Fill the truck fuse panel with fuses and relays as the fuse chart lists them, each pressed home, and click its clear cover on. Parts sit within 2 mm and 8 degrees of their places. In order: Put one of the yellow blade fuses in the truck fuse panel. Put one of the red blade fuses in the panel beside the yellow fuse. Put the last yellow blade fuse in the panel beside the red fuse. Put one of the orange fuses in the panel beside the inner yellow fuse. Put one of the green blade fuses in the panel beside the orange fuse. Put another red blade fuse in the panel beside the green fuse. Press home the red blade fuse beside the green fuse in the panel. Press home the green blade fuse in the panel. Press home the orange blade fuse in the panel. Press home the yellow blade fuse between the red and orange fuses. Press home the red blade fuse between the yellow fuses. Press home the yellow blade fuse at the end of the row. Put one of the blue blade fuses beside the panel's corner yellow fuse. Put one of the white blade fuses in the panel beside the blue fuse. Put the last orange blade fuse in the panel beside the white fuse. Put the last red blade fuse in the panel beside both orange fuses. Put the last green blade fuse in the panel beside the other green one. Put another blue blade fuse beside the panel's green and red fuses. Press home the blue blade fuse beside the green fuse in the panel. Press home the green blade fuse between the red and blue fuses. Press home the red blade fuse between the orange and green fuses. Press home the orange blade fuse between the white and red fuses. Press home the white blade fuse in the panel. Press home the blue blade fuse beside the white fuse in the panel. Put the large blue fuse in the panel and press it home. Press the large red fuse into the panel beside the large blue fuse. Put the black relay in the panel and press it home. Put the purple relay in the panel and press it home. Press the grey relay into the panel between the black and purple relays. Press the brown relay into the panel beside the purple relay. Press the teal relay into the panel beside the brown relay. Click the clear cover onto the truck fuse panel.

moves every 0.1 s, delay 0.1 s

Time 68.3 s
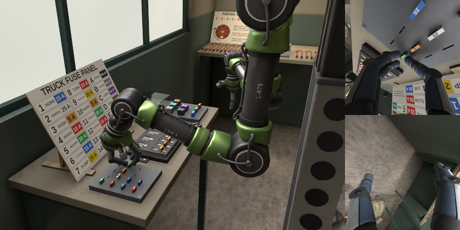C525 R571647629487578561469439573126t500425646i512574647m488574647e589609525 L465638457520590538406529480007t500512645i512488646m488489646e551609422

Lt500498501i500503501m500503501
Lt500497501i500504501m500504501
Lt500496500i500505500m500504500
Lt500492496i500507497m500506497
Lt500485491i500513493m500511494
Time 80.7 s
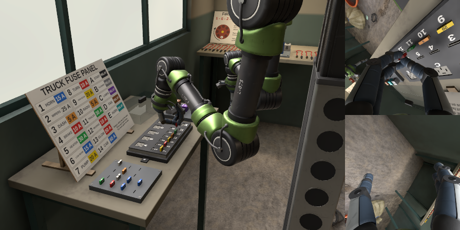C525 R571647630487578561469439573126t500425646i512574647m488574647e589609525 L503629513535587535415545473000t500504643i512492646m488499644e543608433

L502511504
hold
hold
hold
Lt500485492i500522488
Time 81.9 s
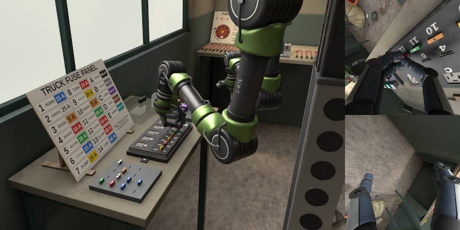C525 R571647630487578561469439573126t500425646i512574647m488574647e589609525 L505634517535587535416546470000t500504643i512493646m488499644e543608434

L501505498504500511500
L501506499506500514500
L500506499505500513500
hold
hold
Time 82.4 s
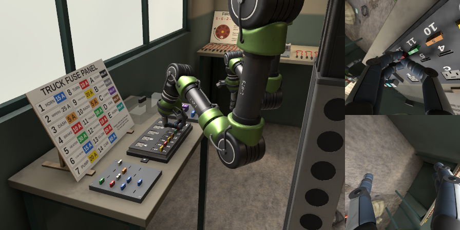C525 R571646629487578561469439573126t500425646i512574647m488574647e589609525 L505635516523589539411535472000t500504643i512492646m488499644e547608428

hold
hold
L500501499502500504500t500492497i500512495m500505498
L502499499503500508500t500499500i500501500m500501500
L502498498504500511500t500501500i500499500m500499500
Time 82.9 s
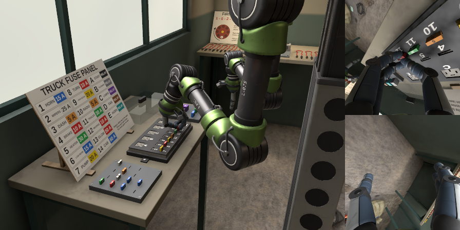C525 R571647629487578561469439573126t500425646i512574647m488574647e589609525 L505635516520589541409532473000t500504643i512492646m488499644e547609427

L503499498504500511500t500502499i500498500m500498499
L502498499504500509500t500503499i500497500m500496499
L502497499503500507500t500506500i500495500m500492501
L501492499t500507501i500494500m500491502
L501488499501501503500t500502502i500502501m500496503
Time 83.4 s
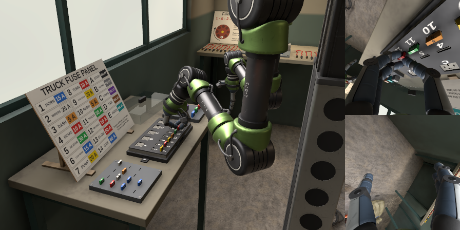C525 R571647629487578561469439573126t500425646i512574647m488574647e589609526 L505635516507589545406521474001t500509643i512488646m488494644e550609421

L501486499497505503500t500498500i500503500m500500501
L501486499494510504500t500500501i500502500m500500501
L501490500491514505500t500498499i500503499m500502499
L501494500489517505500t500491496i500507497m500507497
L502497500488518505500t500499500i500501500m500501500
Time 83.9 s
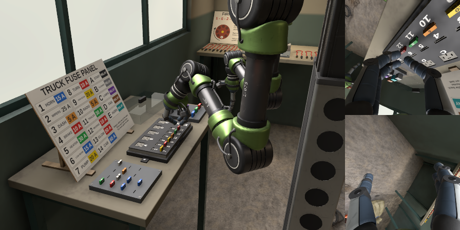C525 R571647629487578561469439573126t500425646i512574647m488574647e589609526 L505630516507591540403515482005t500511645i512488646m488490646e549609423

L502498500488518506500t500497499i500503499m500503499
L502499500489518506500t500505503i500498502m500496502
L502499500489517506500t500500501i500500501m500500501
L502499500489517506500t500503502i500498502m500497502
L502499499488518506500t500502501i500499501m500498501
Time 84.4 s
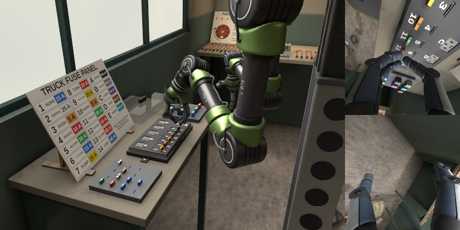C525 R571647629487578561469439573126t500425646i512574647m488574647e589609525 L505629516507597522400506506001t500509645i512491646m488492646e547608429

L502499499488518506500
L501500500489517505500m500499500
L502501500491514505500
L502502499493511504500
hold
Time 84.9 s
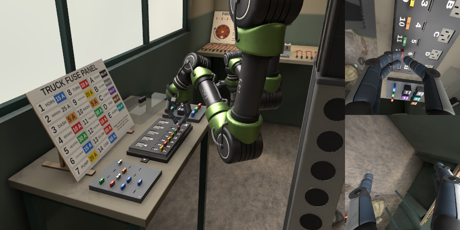C525 R571647630487578561469439573126t500425646i512574647m488574647e589609525 L506630516502600504405501531004t500511646i512490647m488490647e546608433

hold
L501500499500501500500
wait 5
L501499498
hold
hold
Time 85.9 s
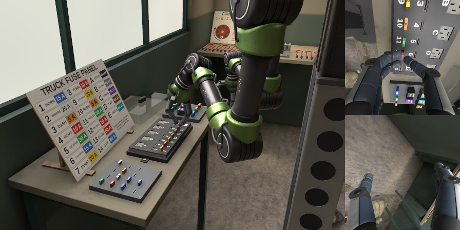C525 R571647630487578561469439573126t500425646i512574647m488574647e589609526 L506630516500600500407500536004t500511646i512490647m488490647e546608434

L501503499t500495500i500506500m500505500
L501507499500501500500
L501510499t500497500i500503500m500503500
L501510498t500497499i500503499m500503499
L501509498i500503499
L502509498
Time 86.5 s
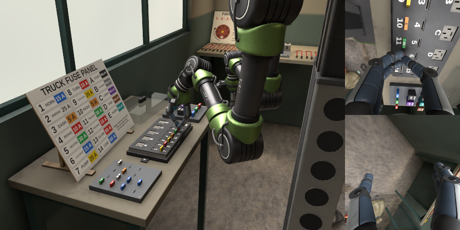C525 R571647630487578561469439573126t500425646i512574647m488574647e589609525 L506633516500600500407500537000t500506645i512495647m488494647e547608433

hold
hold
L501506498
L501505498
hold
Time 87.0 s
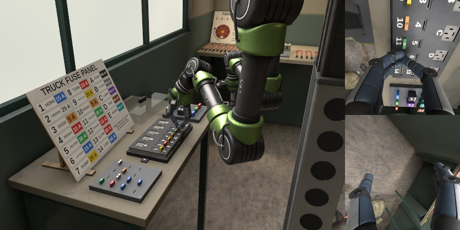C525 R571647629487578561469439573126t500425646i512574647m488574647e589609525 L506634516500600501407500537000t500506645i512495647m488495646e547608432

hold
L500497498
L500490497
L497486492
L495485485
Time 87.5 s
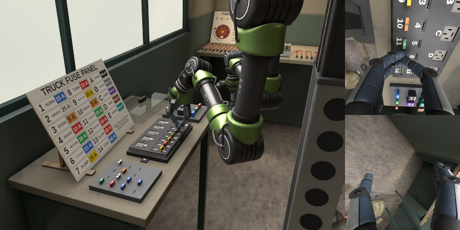C525 R571647630487578561469439573126t500425646i512574647m488574647e589609525 L506632516500600500407500537000t500506645i512496647m488495646e547608432

L493491479
L492498476i500501499
L494504482
L497508490
L500510496
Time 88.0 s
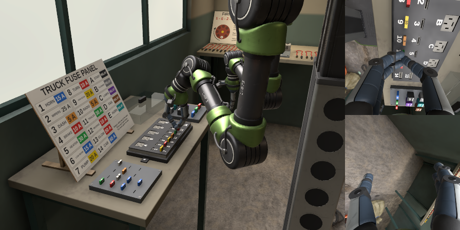C525 R571647629487578561469439573126t500425646i512574647m488574647e589609525 L503630508500600500407500537000t500506645i512496646m488495646e548609428

L501510498
L502510498
L502509498
L502509498
hold
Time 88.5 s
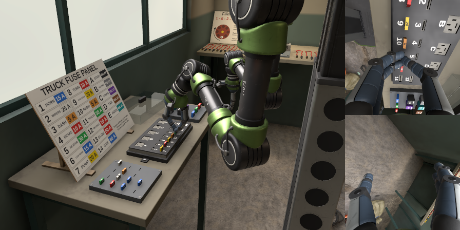C525 R571646629487578561469439573126t500425646i512574647m488574647e589609526 L504633508500600501407500537000t500505645i512495646m488495646e548609426

hold
hold
L501497499
L500490498
L497486493
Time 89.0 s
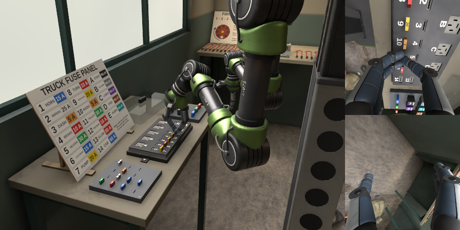C525 R571647629487578561469439573126t500425646i512574647m488574647e589609525 L504633508500600500407500537000t500506645i512495646m488495646e548609426

L494486486
L492492479
L491498477
L494504482
L497508490
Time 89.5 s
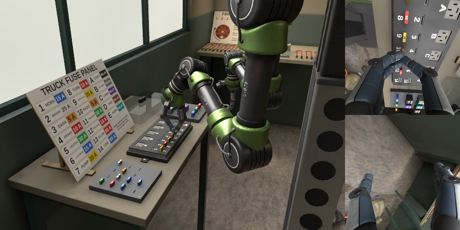C525 R571647629487578561469439573126t500425646i512574647m488574647e589609526 L501630501500600500407500537000t500506645i512495646m488495646e549609424

L500510496
L501510498
L501510498
L502509498
L502509498
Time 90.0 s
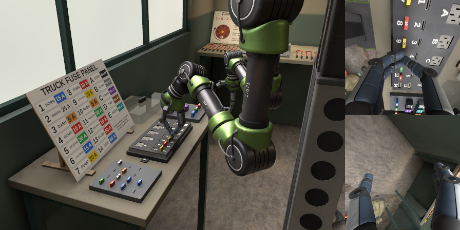C525 R571647629487578561469439573126t500425646i512574647m488574647e589609526 L500633500500600500407500537000t500506645i512496646m488495646e551609421

hold
hold
L500497499
L499490498
L497486493
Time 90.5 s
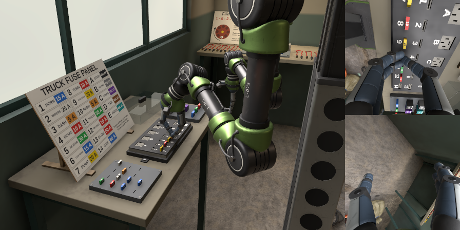C525 R571647629487578561469439573126t500425646i512574647m488574647e589609525 L500633500500600500407500537000t500506645i512495646m488495646e551609420

L495486486
L493492479
L492498477
L494504482
L497508490
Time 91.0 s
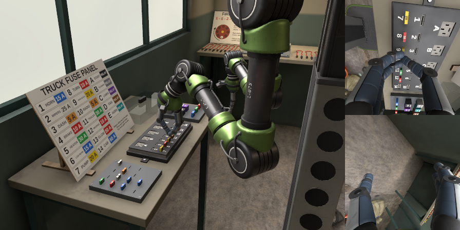C525 R571647629487578561469439573126t500425646i512574647m488574647e589609526 L498630494500600500407500537000t500506645i512495646m488495646e552609418

L500510496
L501510499
L501510499
L502509498
L502509498
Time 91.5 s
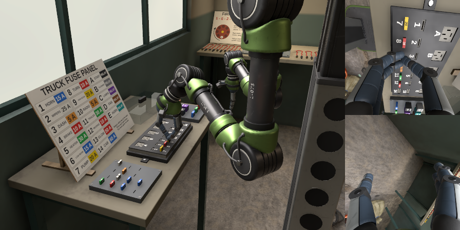C525 R571646629487578561469439573126t500425646i512574647m488574647e589609526 L497633492500600500407500537000t500506645i512496646m488495646e554608416

hold
hold
L500497499
L500490498
L497486493
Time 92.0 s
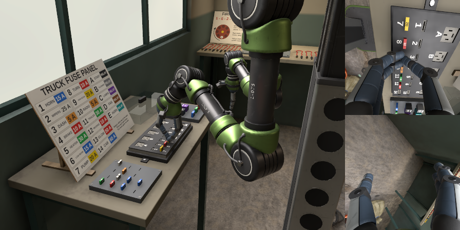C525 R571647629487578561469439573126t500425646i512574647m488574647e589609525 L497633492500600500407500537000t500506645i512495646m488495646e554608415

L494486486
L492492479
L492498477
L494504482
L498508490
